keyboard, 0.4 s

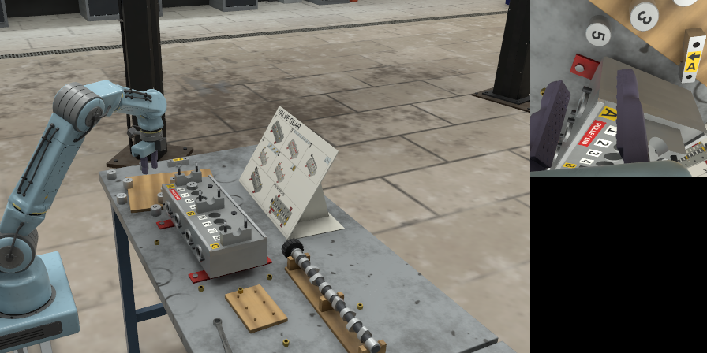R -336 768 1664, 0 100 -1, 43 1 90, 39. Base. Camera 922, 1 43 90, 100 -1 0

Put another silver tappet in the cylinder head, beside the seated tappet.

> a84 f55 w34 q22
